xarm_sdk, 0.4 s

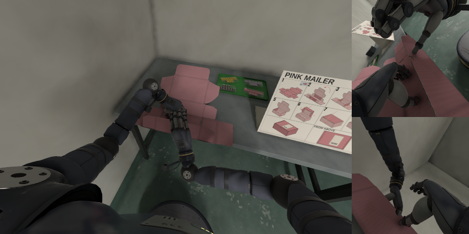R 477 118 105, 96 27 -10, 0 35 94, 86, tips 14 -1 125, 21 100 126, 4 100 125, -12 101 122, -28 99 105. L 556 156 17, 12 0 -99, -2 100 0, 59, tips 13 -11 124, 20 -85 125, 4 -85 125, -13 -86 121, -28 -88 109. Base. Head 16 51. Camera 120 21 585, 61 18 -77, 28 -96 0
right.set_servo_cartesian([476.6, 117.9, 105.3, 96.1, 19.8, 107.8])
right.set_gripper_position(762)
right.move_thumb(13.7, -1.2, 125.1)
right.move_index(20.9, 99.8, 125.6)
right.move_middle(4.3, 99.8, 125.1)
right.move_ring(-12.3, 100.8, 121.6)
right.move_little(-27.8, 98.5, 105.4)
left.set_servo_cartesian([555.8, 156.0, 17.4, -179.8, 6.7, -178.6])
left.set_gripper_position(525)
left.move_thumb(13.4, -10.7, 124.3)
left.move_index(20.1, -85.2, 124.7)
left.move_middle(3.5, -84.8, 125.2)
left.move_ring(-12.7, -86.0, 121.3)
left.move_little(-27.6, -87.8, 109.3)
base.move(0.0, 0.0, 0.0)
head.move(16.5, 50.9)

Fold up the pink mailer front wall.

right.set_servo_cartesian([494.9, 119.0, 92.0, 96.2, 20.0, 107.9])
right.set_gripper_position(760)
right.move_thumb(12.4, -0.6, 125.3)
right.move_index(20.9, 99.6, 125.6)
right.move_middle(4.3, 99.9, 125.0)
right.move_ring(-12.4, 101.1, 121.7)
right.move_little(-28.2, 100.8, 104.7)
left.set_servo_cartesian([555.0, 158.0, 6.2, -179.8, 5.9, -178.6])
left.set_gripper_position(539)
left.move_thumb(15.4, -8.7, 124.3)
left.move_index(21.1, -84.5, 124.9)
left.move_middle(3.6, -85.0, 125.2)
left.move_ring(-12.6, -85.8, 121.3)
left.move_little(-27.5, -87.3, 109.4)
head.move(16.4, 50.9)
